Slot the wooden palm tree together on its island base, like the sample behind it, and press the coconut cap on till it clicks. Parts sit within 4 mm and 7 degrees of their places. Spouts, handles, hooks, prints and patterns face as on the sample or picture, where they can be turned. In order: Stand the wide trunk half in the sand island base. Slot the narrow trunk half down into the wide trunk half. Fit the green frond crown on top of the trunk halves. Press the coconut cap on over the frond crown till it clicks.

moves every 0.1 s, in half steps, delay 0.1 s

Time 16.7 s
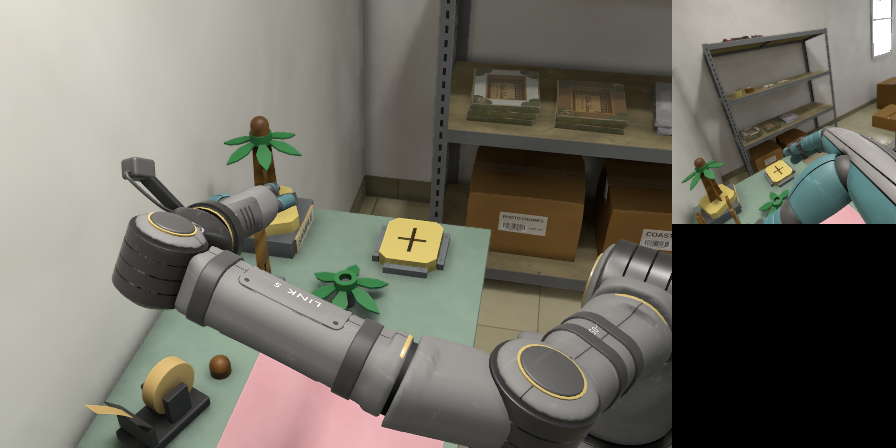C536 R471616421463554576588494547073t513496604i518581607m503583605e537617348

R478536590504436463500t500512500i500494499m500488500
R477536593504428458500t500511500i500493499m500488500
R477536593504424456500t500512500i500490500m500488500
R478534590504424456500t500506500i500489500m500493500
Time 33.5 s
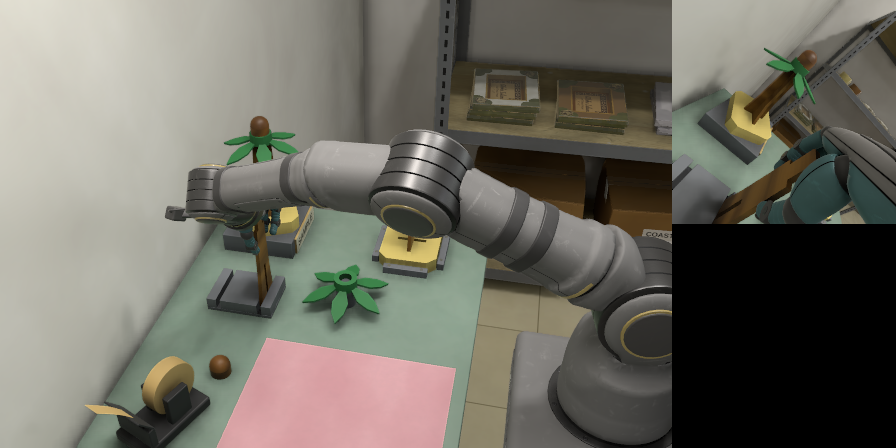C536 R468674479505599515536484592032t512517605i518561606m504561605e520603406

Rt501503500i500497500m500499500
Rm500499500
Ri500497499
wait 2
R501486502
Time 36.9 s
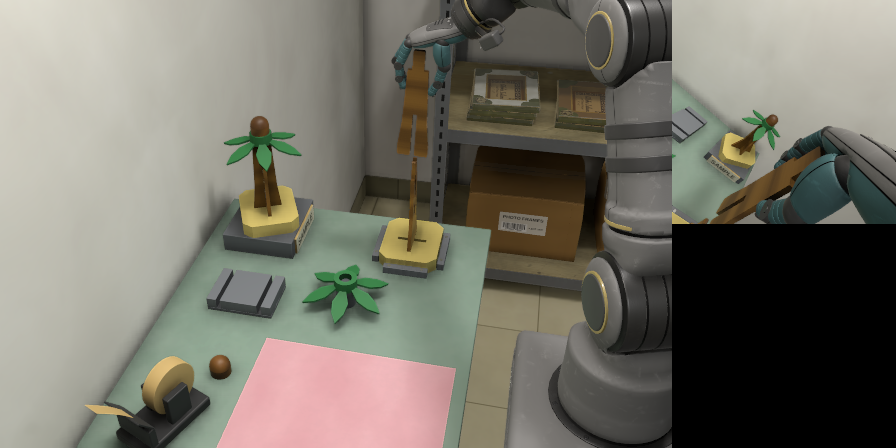C536 R529627511485599504408485536031t513517605i518561605m504560605e574575427

R497500499
hold
hold
hold
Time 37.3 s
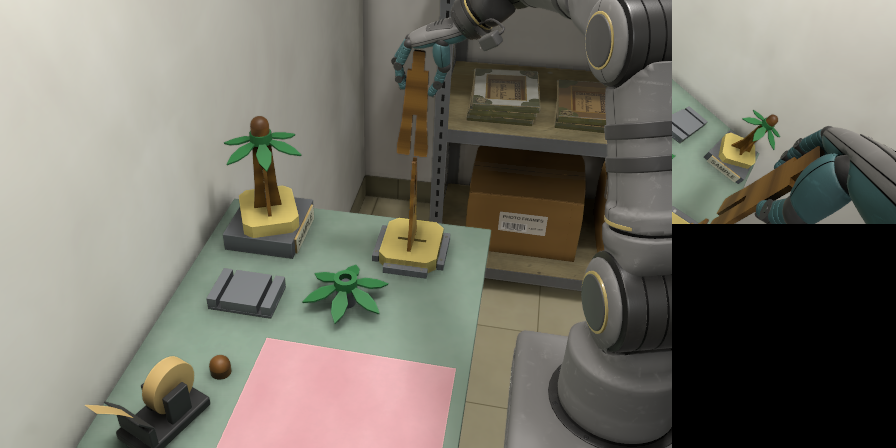C536 R529627511485599504408485536031t513517605i518561605m504560605e574574427

R498502501499498496500
R497506503498498494500t500504499i500496500m500499500
R497510503497498492500t500505499
R497514503496498495500i500495500m500498500
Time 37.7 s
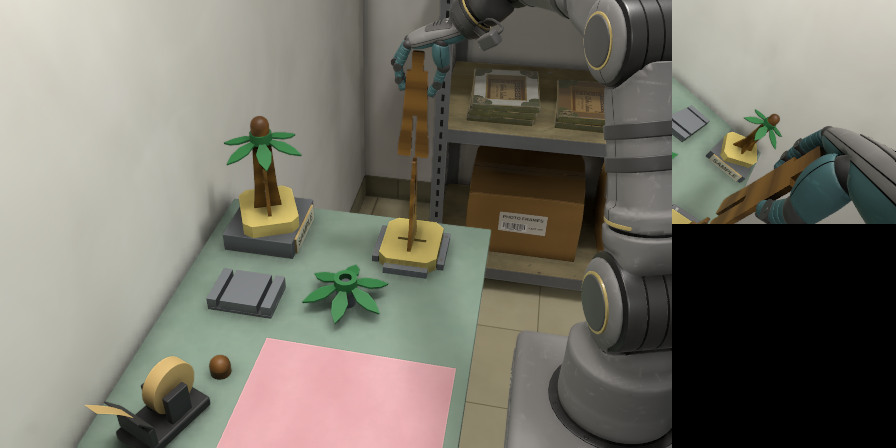C536 R529628512487599503407487536030t513518605i518561606m504559605e574575427

R498522501t500505499
R498530501
R500544500499500498500
R500558500
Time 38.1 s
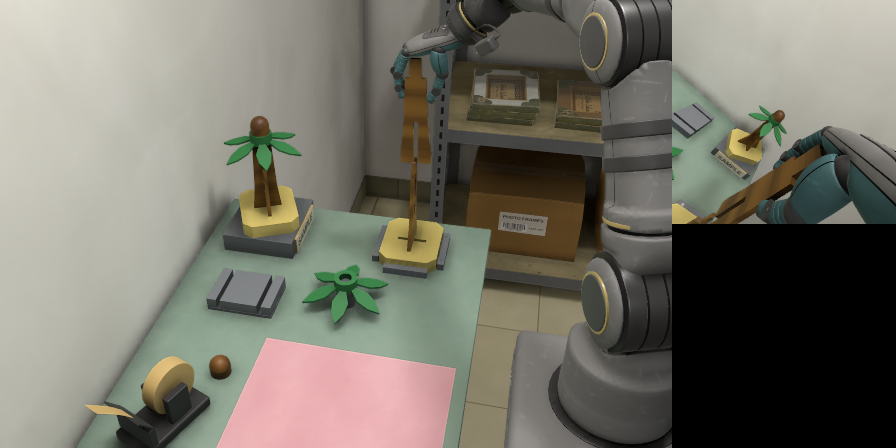C536 R529632512488599502407489535029t512518604i518561606m504557605e574576429

R500570500
R498574501
R498574501
R498572501
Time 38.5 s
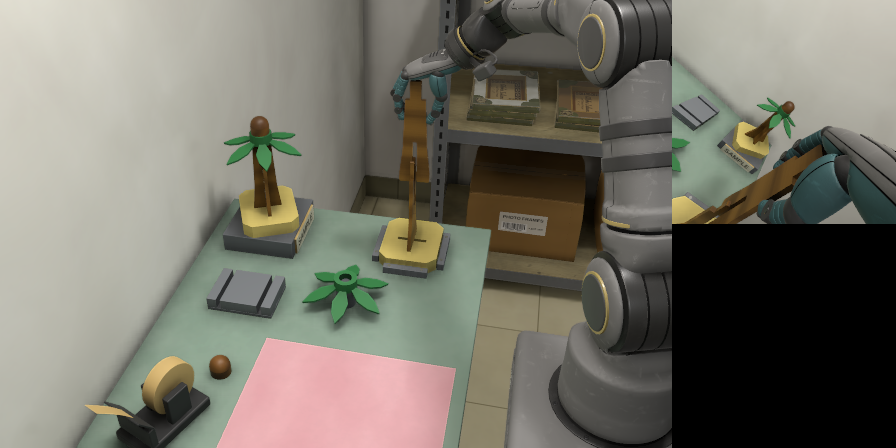C536 R529644512489599501407489535029t512518604i518561606m504557605e574577431

R500560500
R500546500
R499530498
hold
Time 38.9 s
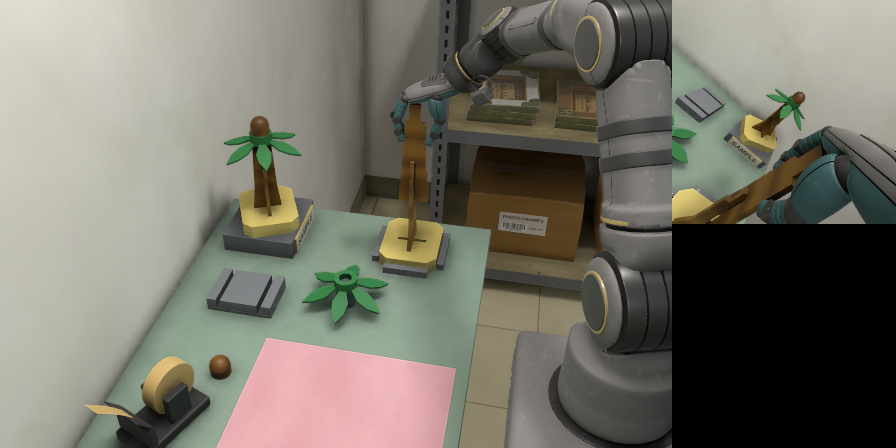C536 R529651512489599501407489535029t512518604i518561606m504557605e574578433

R498508501
Rt502505500i499495499
hold
hold
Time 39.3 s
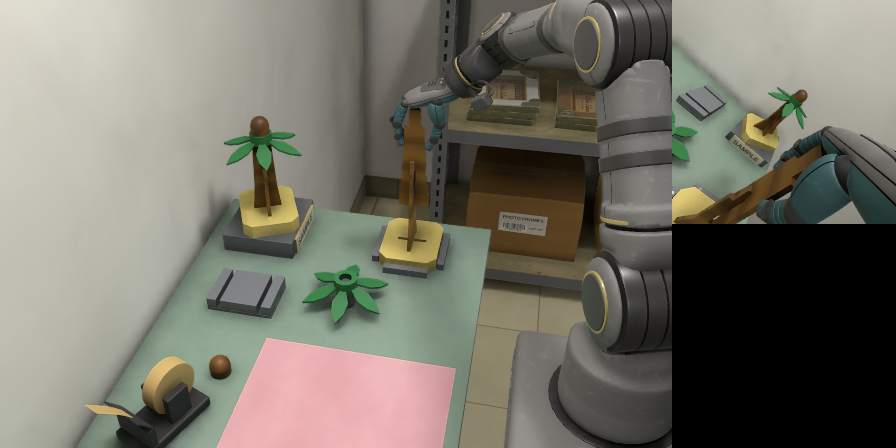C536 R529651512489599501407489535029t513518605i518561606m504557605e574579434

R500504500501500502500t501506499i500494499
R500508500501500504500t501505499i500495499
R500512500502500506500
R500514500503500508500t501504499
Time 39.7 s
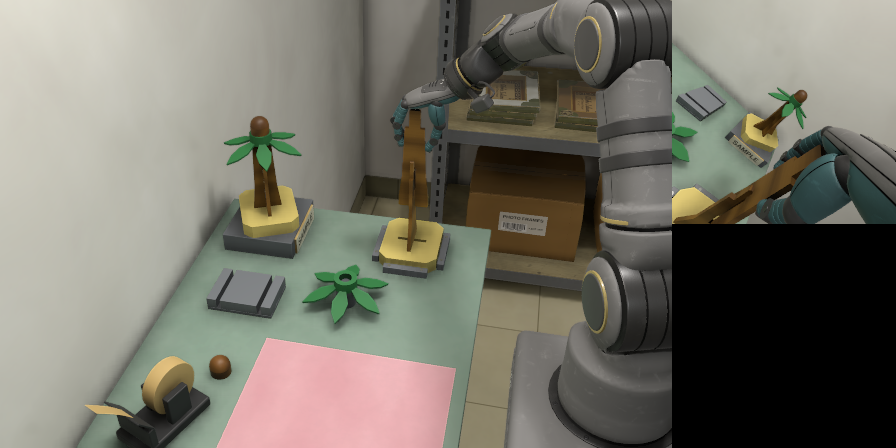C536 R529652512487599502407487535029t513518605i518561606m504557605e574579434

R500516500503500508500t501506499i500494499
R500514500t501507499
R500510500501500504500i500493499
hold
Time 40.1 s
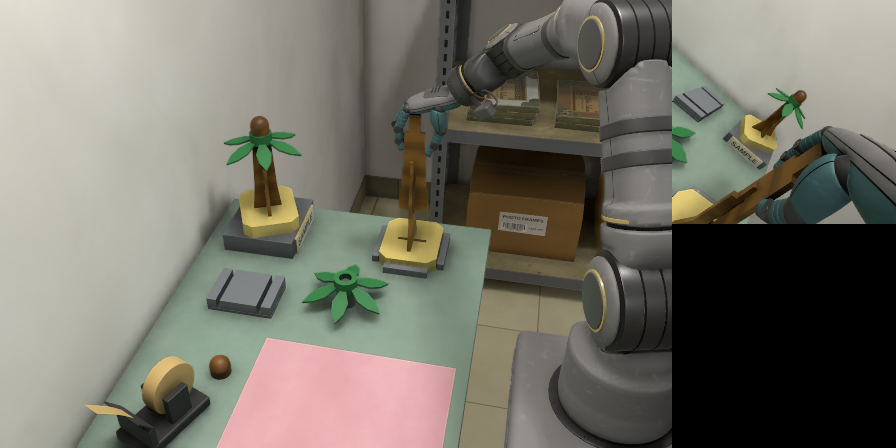C536 R529654512484599503408484535028t513518604i518561606m504557605e575579434

hold
hold
R497504499501500502500
R498506501499500504500
R498508501500500506500
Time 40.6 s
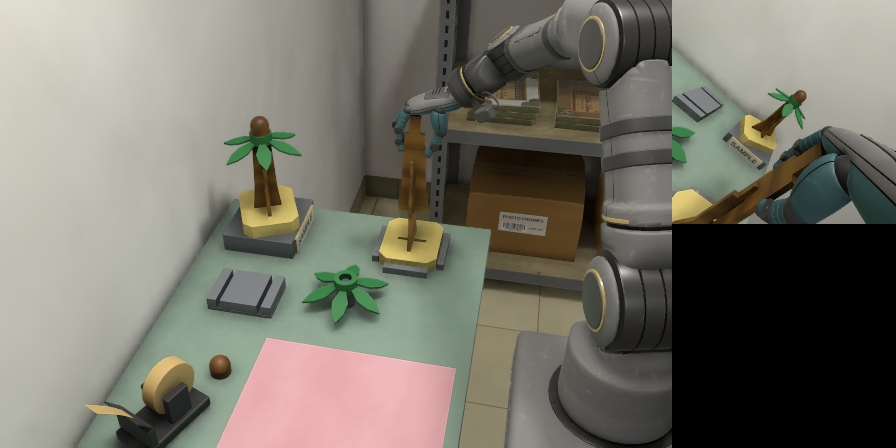C536 R529654512483598503408483535028t513518604i518561606m504557605e575579434

R498508501500500506500
R498506501502500506500
hold
hold
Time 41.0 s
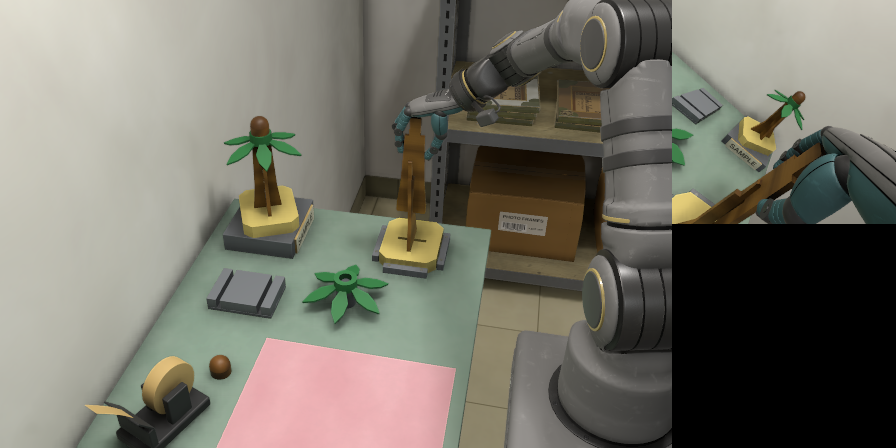C536 R529655512480598504408480535028t513518604i518561606m504557605e576580435

hold
hold
R497502499499500498500
R497504499
R498508501499500496500
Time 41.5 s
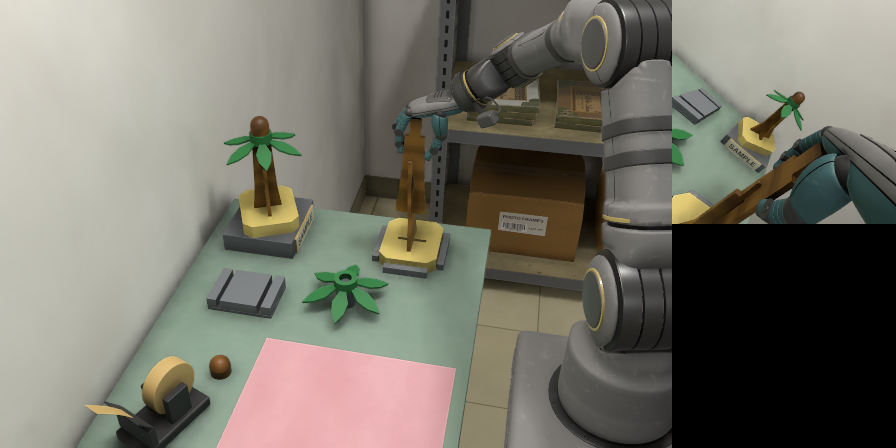C536 R529655512480598504408480535028t513518604i518561606m504557605e576580435

R498512501
hold
R500508500
hold
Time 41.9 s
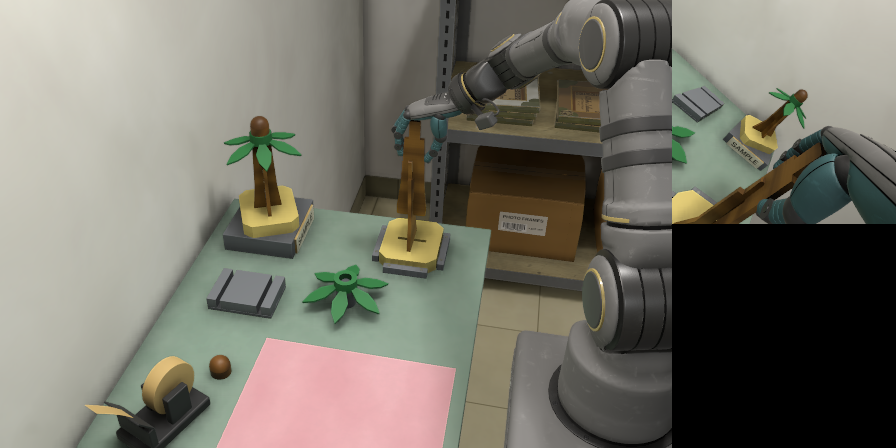C536 R529657512482598503408482535028t513518604i518561606m504557605e576580435

hold
hold
R498508501499500498500
R498516501499500496500t501505499i499494498
R498524501497502492500
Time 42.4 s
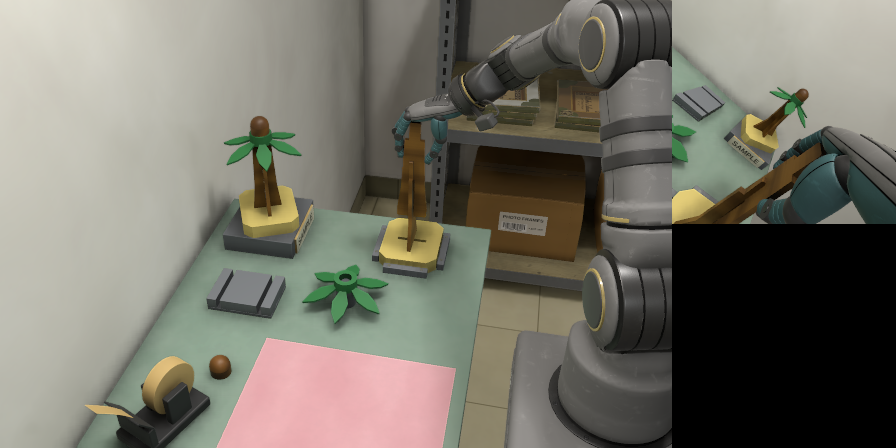C536 R529658512482598503408483535028t513518604i518561606m504557605e576580436

R498532501497504491500t502504500i499495499
R498538501
R498544501498502494500t501504500
R500542500
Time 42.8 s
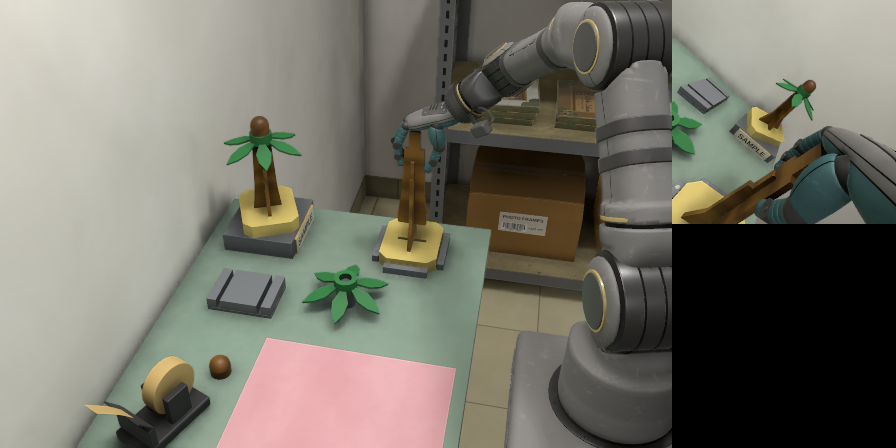C536 R529663512487599502408487537029t514518605i517561606m504557605e575581437

R500536500
R500526500t500504499m500501500
R498518501i500496499
R498512501
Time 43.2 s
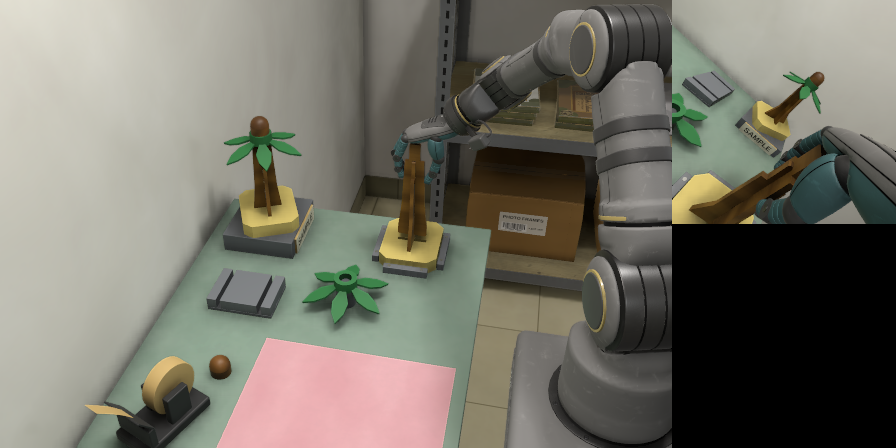C536 R529667512487599502408488537029t513518604i517561605m504558605e575583439

hold
hold
hold
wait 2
R500504500500498500500
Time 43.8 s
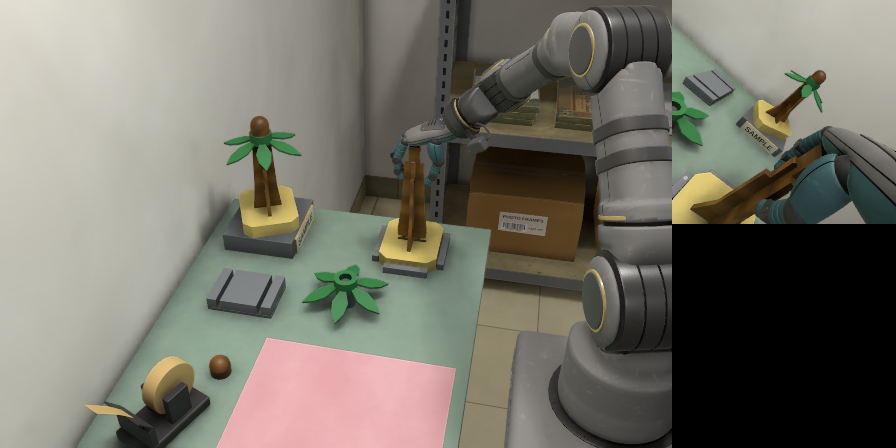C536 R529668512487599502408488537030t513518604i518561605m504558605e575583440

R500504500502496499500
R501506502502494499500
R499506503502494499500
R498506501500494500500
R498504501
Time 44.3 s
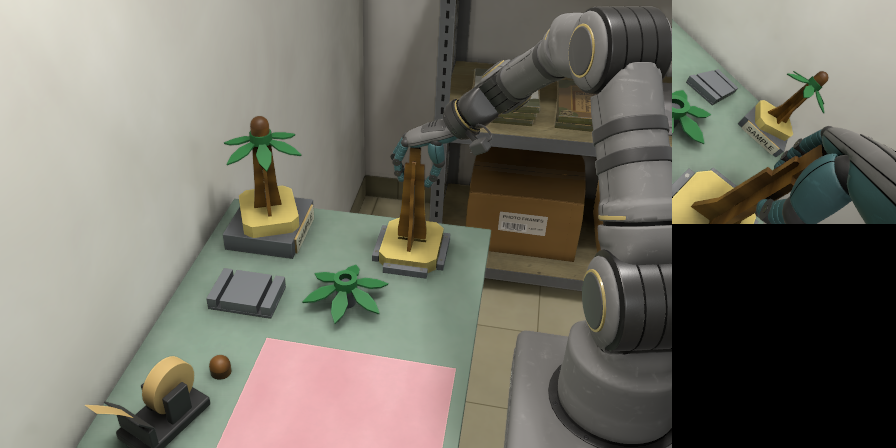C536 R529669512487599502407488534029t513518604i518561605m504558605e575584440

R498504501
hold
Rt499503500
hold
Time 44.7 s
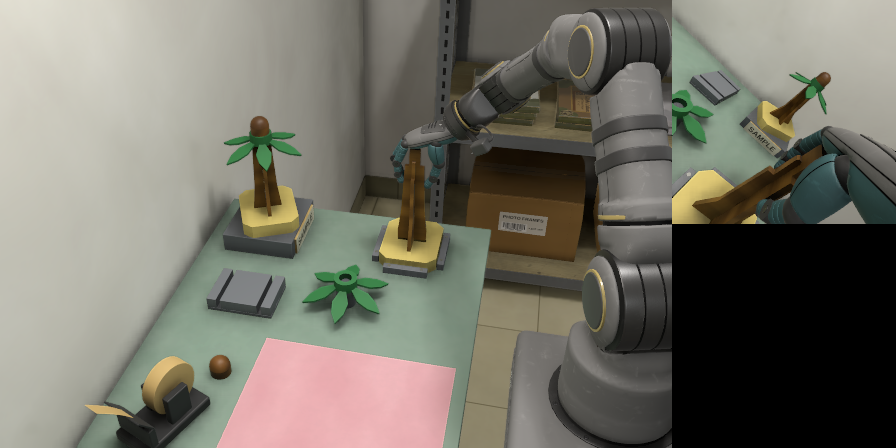C536 R529669512487599502406487533030t513518604i518561605m504558605e575584441

hold
R498504501500502500500
hold
R498504501
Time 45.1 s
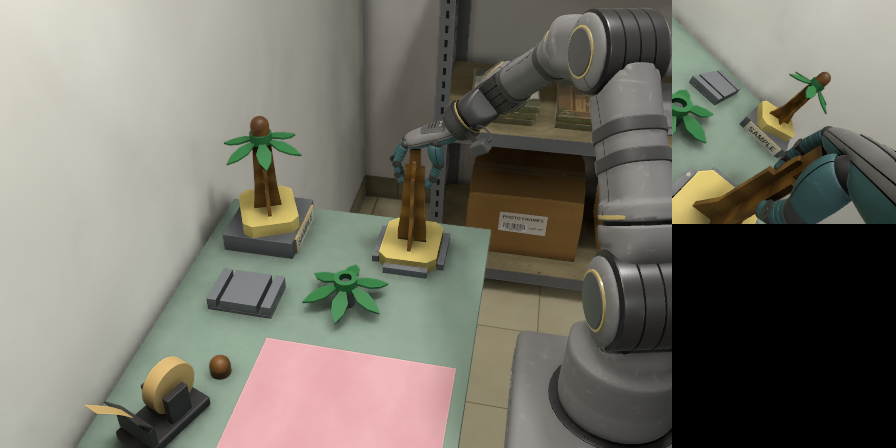C536 R529670512487599502407487533030t512517605i518560605m504558605e575584441

R498504501502502499500
R498508501
R498510501
R498512501
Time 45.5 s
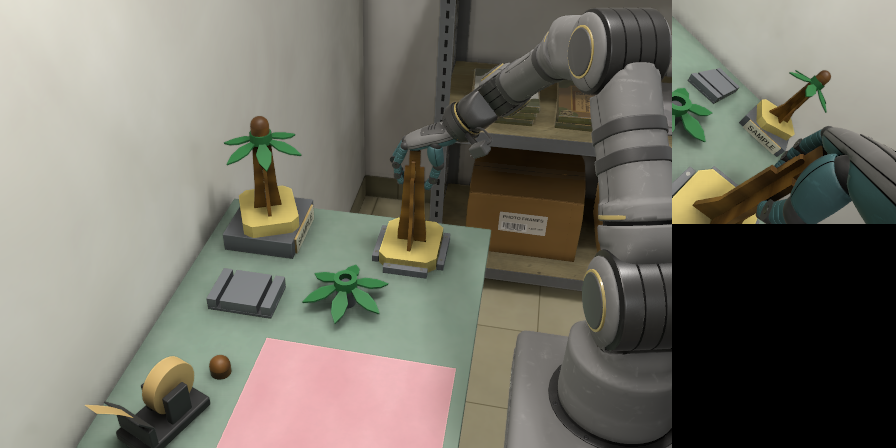C536 R529670512488599503407487534030t512517605i518560605m504558605e575584441

R498512501
hold
hold
R498508501
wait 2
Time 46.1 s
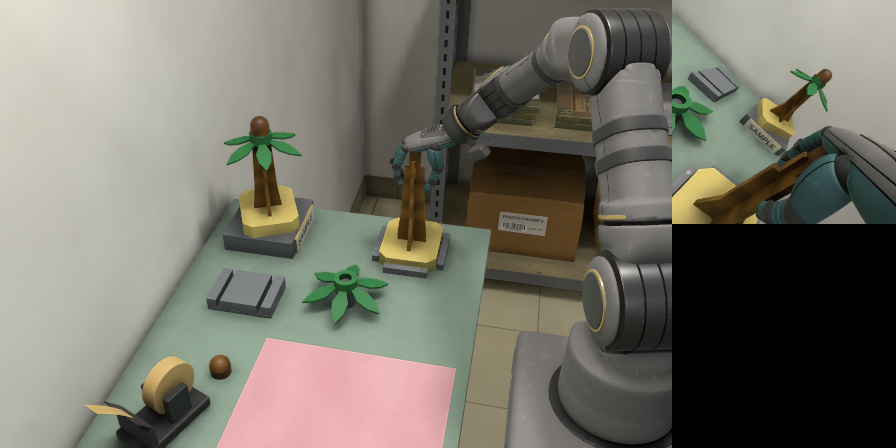C536 R529671512487599503407487534030t512517605i518560605m504558605e575585441

R498506501
R499504503500502500500
R499504504500504500500t501504500
R499506509
R499506509500504500500
R499506509502504499500
R498510507
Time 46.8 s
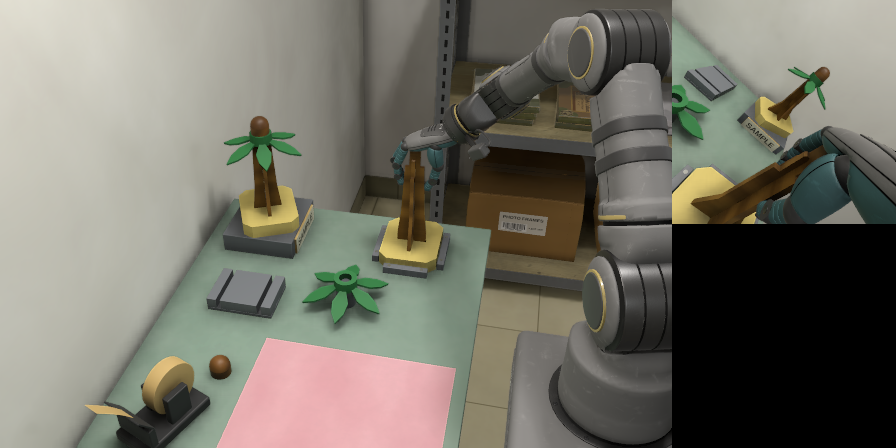C536 R529671513487599503408487536030t513517605i518560605m504558605e575585441

R499512504
R499512503
hold
hold
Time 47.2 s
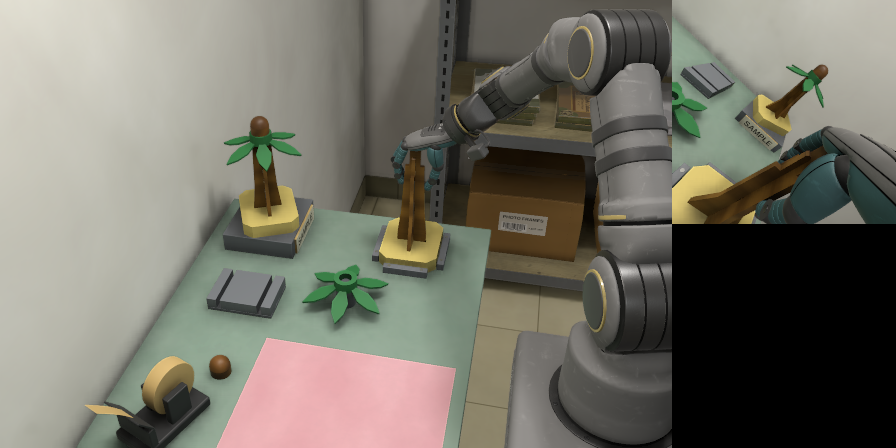C536 R530671514487599504408487537030t513517605i518560605m504558605e575585442

R498508501
R497506499499502498500
R496506495
R495506493499504498500
R495506491500504500500
R495506491500504500500
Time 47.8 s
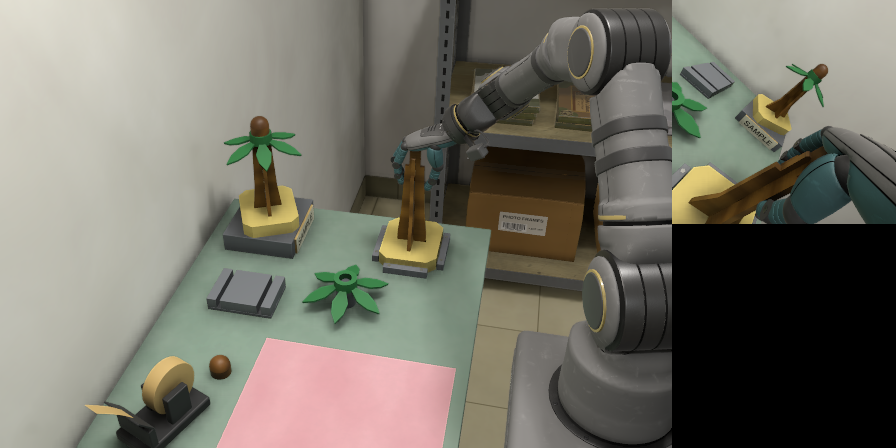C536 R529671513488599504408487538030t512517605i518560605m504558605e575584441

R495510493
R496514495
hold
hold
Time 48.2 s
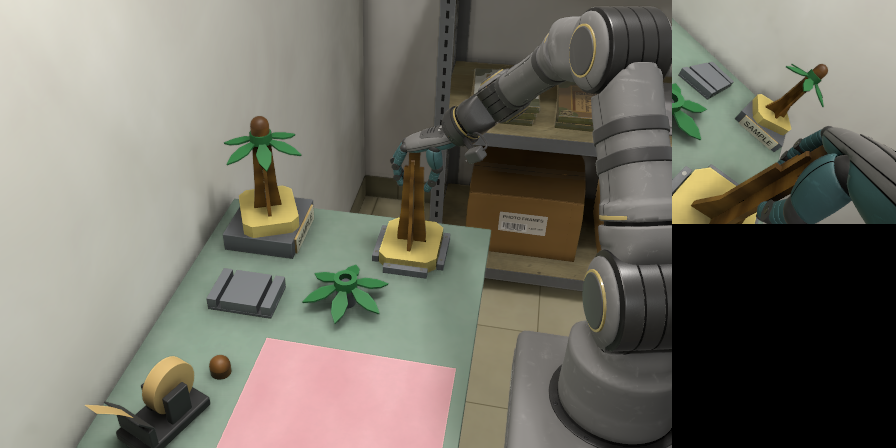C536 R529671512488599505409487539030t511517605i518560605m504558605e575584440

Rt503504499
R496514499
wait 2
R497510499
R498506501
R497506503499502498500
R498506505
R498506507502504499500
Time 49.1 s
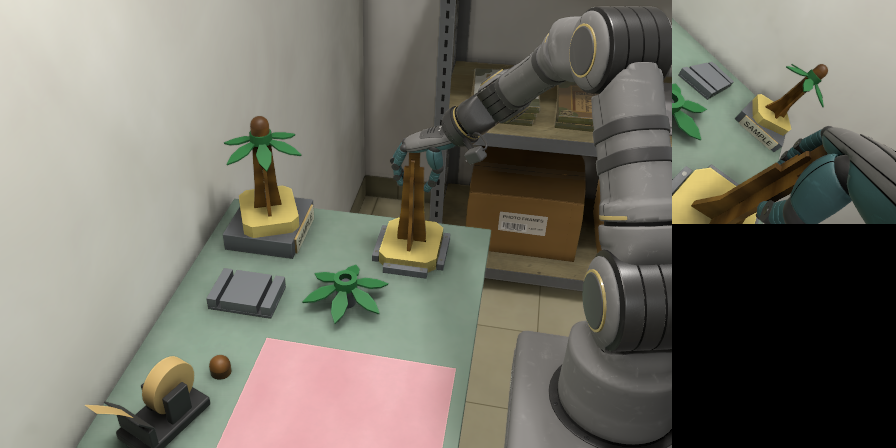C536 R529671512488599505409487540030t512517604i518560605m504558605e575584440

R499506509
R498510507
R498514505500502500500
hold
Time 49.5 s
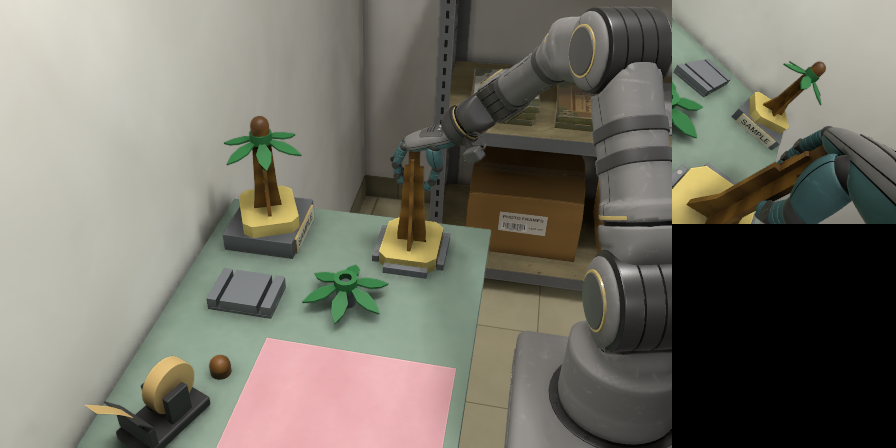C536 R529671513488599506410487541030t513517604i518560605m504558605e575584440

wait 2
R497510499
R497506499
R497506497499502498500
R495506493
R495506491
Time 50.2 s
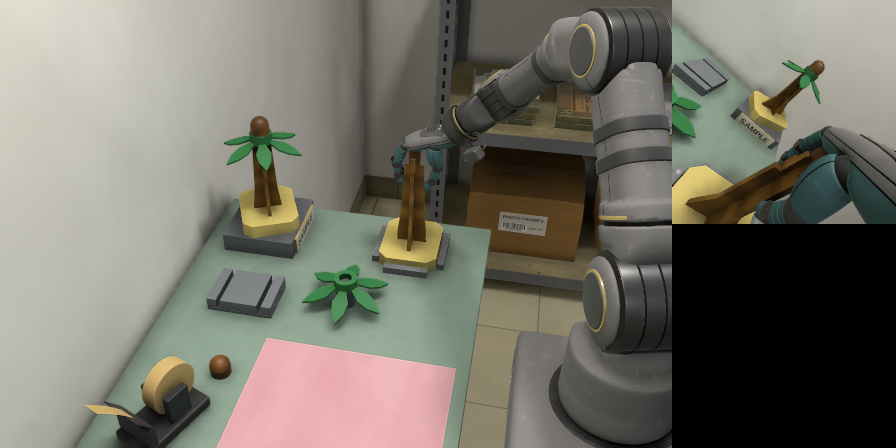C536 R529671513488599506410487542030t513517604i518560605m504558605e575584440

R495506491502502499500
R495510493
R496514495500502500500
hold
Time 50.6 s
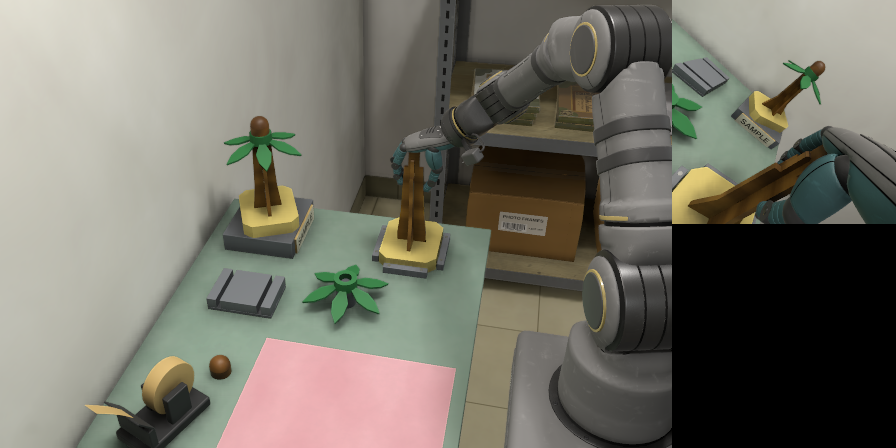C536 R529671512488599507411487543030t512517604i518560605m504558605e575583439

hold
R497514499
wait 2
R497508499
R497504499
R498504501
R499504504500502500500
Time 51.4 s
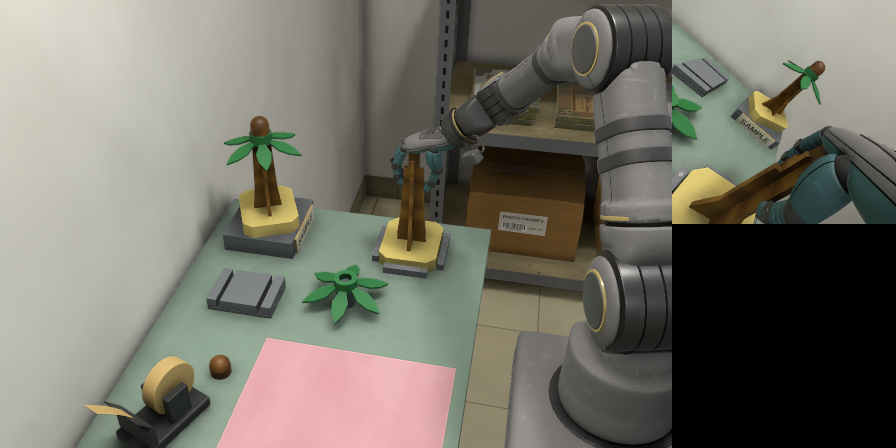C536 R529671512488599506411487543030t512517604i518560605m504558605e575583439

R500504506502502499500
R501504508502504499500
R501506508
hold
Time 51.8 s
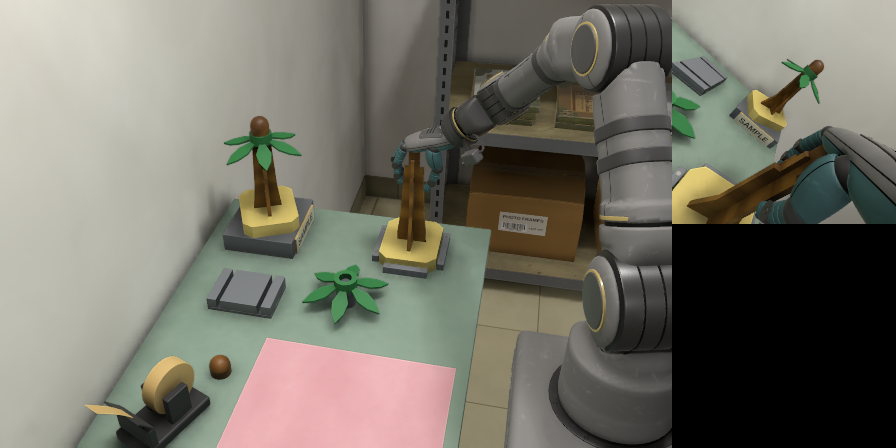C536 R529671513489599507411486544030t513517604i518560605m504558605e575583439

R499510504
R499514503
hold
Rt500505500i500498500
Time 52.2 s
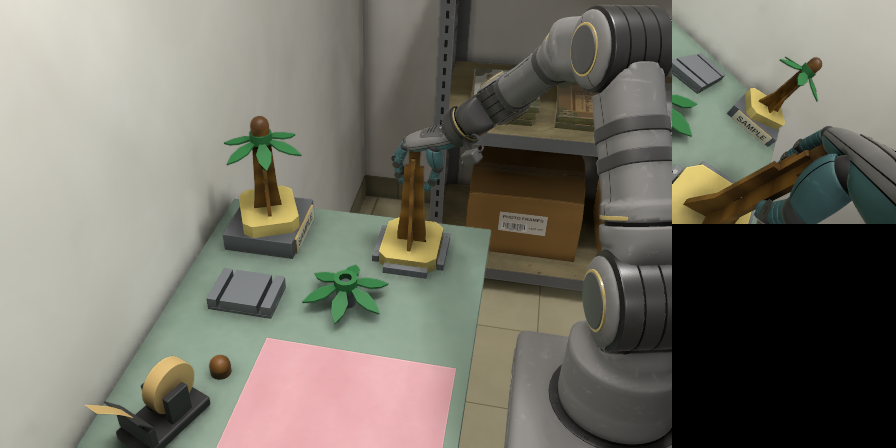C536 R530671514488599508412486545030t513517605i517559605m504558605e575583439

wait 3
R497508499t500503500
R498504501t500501500i500499500
R498502501t500499500i500501500
R498500501t500499500i500501500m500502500
R497500499500498500500t500498500i500502500m500503500
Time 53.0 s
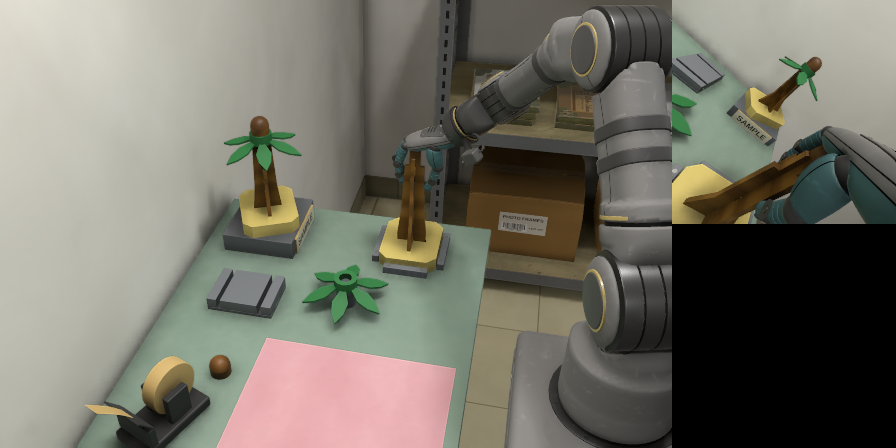C536 R530671514489599507412487545032t513516605i517561605m504559605e575583439

R499500498498496501500t500497500i500503500m500503500
R499500498497490503500t500496500i500504500m500504500
R499498498495486504500t500498500m500504500
R499498496493484505500
